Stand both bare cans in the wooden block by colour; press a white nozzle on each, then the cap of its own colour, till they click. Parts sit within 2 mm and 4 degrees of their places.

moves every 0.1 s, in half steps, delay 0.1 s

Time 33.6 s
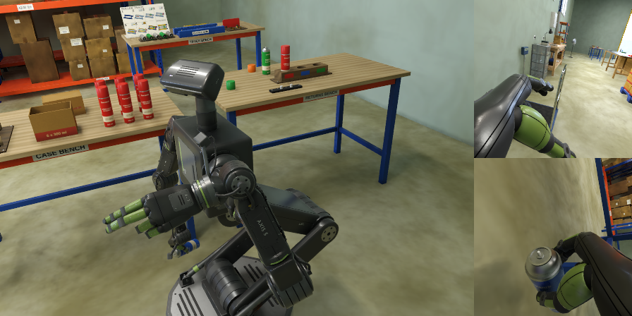C528 R411816628526589537417500556045t515513624i525572626m506573624r490542556l478542551e410698606 L443605407421556524550536579096t515512623i523394624m506394625r490460566l479461559e521658412

R500458500e500458498 L496460501e500460500
R500454500e498456500 L498458500e500458500
R498454500e498456502 L498456498e500456500
R498456500e500458500 L498458498e500460500
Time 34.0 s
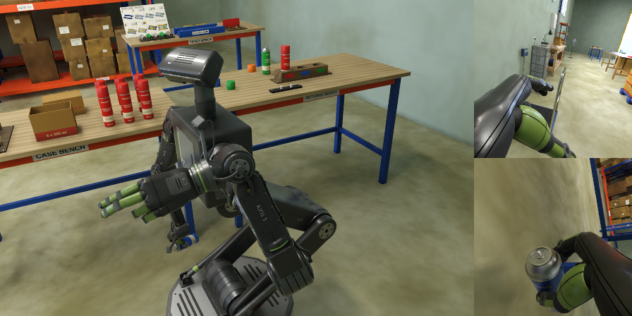C528 R410806628526589538417500556045t515513624i525572626m506573624r490542556l478542551e410689606 L442596407421556524550536579096t515512623i523394624m506394625r490460566l479461559e521649412

R500462500e505462495 L498462500e498464502
R500470498e512468488 L498470500e499472504
R500480500e511480490 L498480500e499482504
R500490500i496473491m501494498r500501499
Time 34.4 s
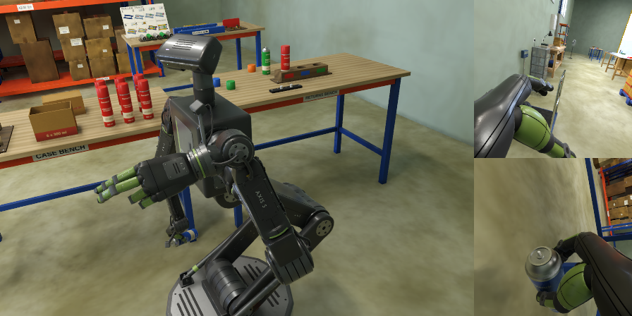C528 R411800628526589537417500556045t515513624i525572626m506573624r490542556l478542551e412682604 L442589407421556524550536579096t515512623i523394624m506394625r490460566l479461559e521643413

hold
hold
hold
hold
